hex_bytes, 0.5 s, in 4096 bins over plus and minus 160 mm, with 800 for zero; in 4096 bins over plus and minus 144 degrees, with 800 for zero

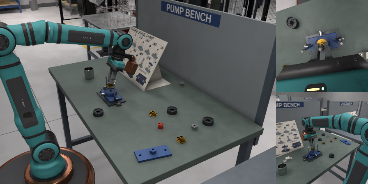R -145 595 1245, -30 94 -17, -49 0 87, 15. Camera 694, 0 47 88, 100 0 0

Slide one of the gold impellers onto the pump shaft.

79A805919800800800FFD
